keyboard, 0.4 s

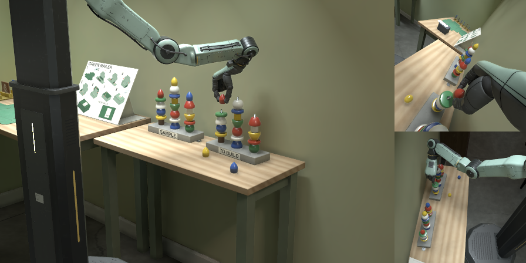R 107 510 2220, 0 100 0, -68 0 73, 12, tips 20 34 148, 21 77 150, 8 54 75, -13 51 67. Camera 738, 0 28 96, 100 0 0

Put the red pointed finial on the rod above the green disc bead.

> a3 f5 s3 x12 thumb 2 0 1
